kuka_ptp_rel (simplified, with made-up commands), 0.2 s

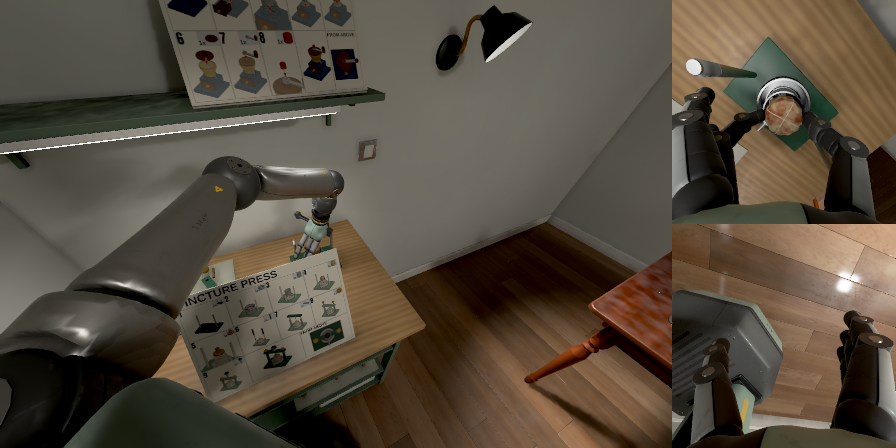R joints -22 18 -29 43 5 -15 148, 67 -351 461, 9 -12 -99, -43 -90 7, 126, tips 0 -75 145, 23 74 147, 0 74 147, -23 74 147. L joints 94 21 -125 57 -70 8 -61, 666 318 960, 4 24 -97, 99 -16 0, 40, tips 0 30 145, 23 -82 143, 0 -28 146, -23 -87 141. Torso joints 849. Base. Head 20 41. Camera 133 29 1584, 71 26 -65, 35 -94 0

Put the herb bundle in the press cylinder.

L: PTP_REL {A1 -0.81, A2 -0.29, A3 -0.14, A4 -0.78, A5 0.59, A6 -0.10, A7 -0.14}
L: GRIP(24.9)
